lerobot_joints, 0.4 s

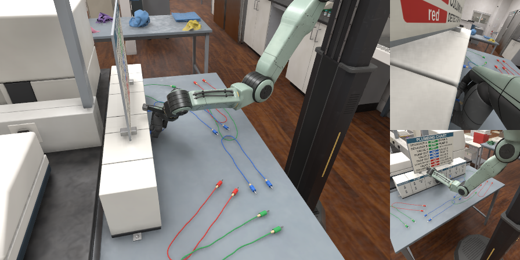R joints -21 27 75 -42 -97 113, 699 72 42, 37 -2 -93, -3 -100 0, 0, tips 19 42 128, 24 68 132, 8 54 76, -13 52 68. Torso joints 696. Base. Camera 685 953 680, -15 -80 -58, -98 18 0
{"j1.pos": -20.9, "j2.pos": 26.6, "j3.pos": 75.2, "j4.pos": -42.5, "j5.pos": -96.6, "j6.pos": 113.0, "grip.pos": 0, "thumb_x.pos": 19.2, "thumb_y.pos": 42.4, "thumb_z.pos": 128.1, "index_x.pos": 24.3, "index_y.pos": 68.0, "index_z.pos": 132.0, "middle_x.pos": 8.3, "middle_y.pos": 54.0, "middle_z.pos": 75.6, "ring_x.pos": -13.3, "ring_y.pos": 51.6, "ring_z.pos": 68.0, "t1.pos": 696.4, "forward.pos": 0.0, "left.pos": 0.0, "turn_left.pos": 0.0}

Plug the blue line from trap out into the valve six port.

{"j1.pos": -21.5, "j2.pos": 21.3, "j3.pos": 81.9, "j4.pos": -43.2, "j5.pos": -93.7, "j6.pos": 112.4, "grip.pos": 5, "thumb_x.pos": 20.6, "thumb_y.pos": 37.2, "thumb_z.pos": 128.1, "index_x.pos": 23.3, "index_y.pos": 74.2, "index_z.pos": 131.4, "middle_x.pos": 8.3, "middle_y.pos": 53.6, "middle_z.pos": 77.6, "ring_x.pos": -13.3, "ring_y.pos": 51.1, "ring_z.pos": 69.6, "t1.pos": 696.3, "forward.pos": 0.1, "left.pos": 0.0, "turn_left.pos": 0.0}
